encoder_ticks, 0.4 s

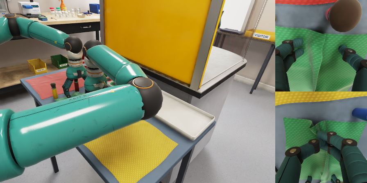R joints 116 48 -70 103 94 -94 -95, 478 -38 49, 0 0 -100, -100 6 0, 0, tips 0 2 141, 12 0 143, -12 1 144. L joints 120 65 -85 108 -82 81 60, 497 143 21, -1 -1 -100, 99 -14 -1, 70, tips 0 44 146, 12 -43 147, -12 -43 147. Torso joints 343. Base. Camera 155 -536 470, 65 57 -50, 69 -72 7
3367,2589,1250,3222,3119,979,971,0,0,2,141,12,0,143,-12,1,144,3413,2789,1077,3277,1121,2969,2733,70,0,44,146,12,-43,147,-12,-43,147,343,0,0,2048

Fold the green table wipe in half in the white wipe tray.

3367,2589,1250,3221,3119,979,970,0,0,18,131,12,-13,136,-12,-13,136,3405,2786,1074,3277,1112,2962,2733,70,0,44,145,12,-43,147,-12,-43,146,343,0,0,2048
